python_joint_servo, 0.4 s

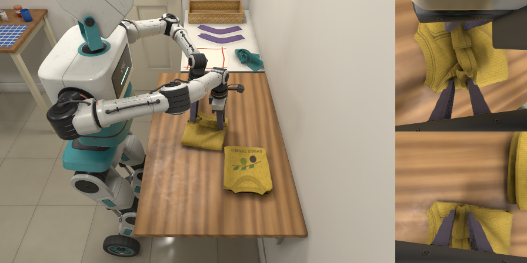R joints 94 -16 -116 55 -76 69 78, 497 111 39, 9 -1 -100, -16 -99 0, 30. L joints 67 55 -82 118 84 -72 52, 371 145 39, -5 -30 -95, -14 -94 31, 30. Torso joints 358. Base. Camera 458 -787 956, -5 68 -74, 100 7 0
right.servo_j([1.636, -0.276, -2.032, 0.965, -1.329, 1.196, 1.357])
right.gripper.move(0.030)
left.servo_j([1.164, 0.952, -1.425, 2.063, 1.467, -1.264, 0.914])
left.gripper.move(0.030)
torso.move(0.358)
base.move(0.000, 0.000, 0.000)

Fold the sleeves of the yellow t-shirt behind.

right.servo_j([1.639, -0.275, -2.030, 0.967, -1.328, 1.199, 1.358])
right.gripper.move(0.050)
left.servo_j([1.213, 0.881, -1.448, 2.086, 1.401, -1.370, 1.030])
left.gripper.move(0.051)
